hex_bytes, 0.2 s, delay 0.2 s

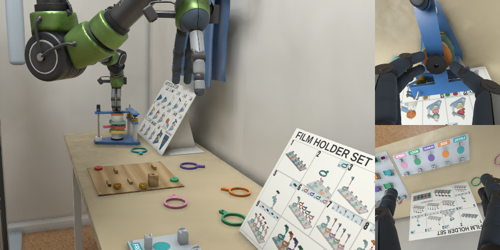R 6 79 722, -1 100 0, -21 -1 98, 126, tips 0 -75 146, 12 74 147, -12 74 147. L -306 321 1790, 0 100 -2, -6 2 100, 38, tips 0 28 145, 12 -27 146, -12 -27 146. Base. Camera 481, 1 22 98, 100 -3 0

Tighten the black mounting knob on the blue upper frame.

80080080080080080000080080080080080080080080080080E7F97F980F7E5313B02800800800800800800800800800800800800
